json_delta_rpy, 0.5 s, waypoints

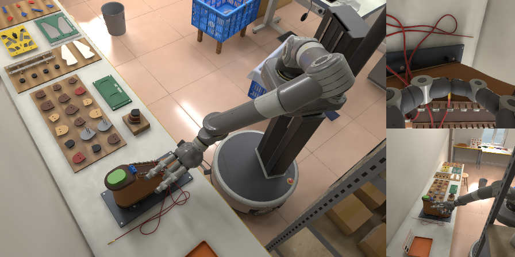R 653 330 139, 69 33 -65, 54 36 76, 0, tips 0 -11 158, 30 105 171, 0 8 160, -30 105 171. Base. Camera 701 771 1128, -16 -55 -82, -98 21 5

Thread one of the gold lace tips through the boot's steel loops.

{"arm": {"position": {"x": -58.1, "y": -32.2, "z": -19.1}, "rotation": {"roll": -25.4, "pitch": 6.3, "yaw": 28.0}, "thumb": {"thumb_x": 0.0, "thumb_y": 3.0, "thumb_z": -2.0}, "index": {"index_x": 0.0, "index_y": -2.9, "index_z": 2.0}, "middle": {"middle_x": 0.0, "middle_y": -4.7, "middle_z": -2.5}, "ring": {"ring_x": 0.0, "ring_y": -4.9, "ring_z": 2.3}}}
